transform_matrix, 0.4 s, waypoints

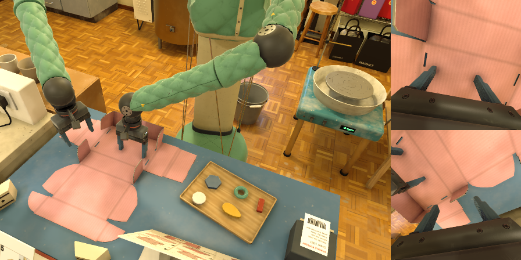R 699 -485 114, -8 5 -100, 80 -59 -9, 82. L 660 -313 16, 16 -4 -99, -26 -96 0, 90. Camera 1379 -34 888, -71 -4 -71, -11 99 5
right matrix: 0.593 0.801 -0.079 0.699 0.805 -0.591 0.046 -0.485 -0.010 -0.091 -0.996 0.114; gripper: 0.082
left matrix: 0.952 -0.264 0.155 0.660 -0.260 -0.965 -0.042 -0.313 0.161 -0.001 -0.987 0.016; gripper: 0.090

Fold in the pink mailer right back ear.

right matrix: 0.268 0.954 -0.132 0.695 0.963 -0.264 0.046 -0.484 0.009 -0.139 -0.990 0.079; gripper: 0.110
left matrix: 0.951 -0.266 0.156 0.658 -0.263 -0.964 -0.041 -0.314 0.162 -0.002 -0.987 0.000
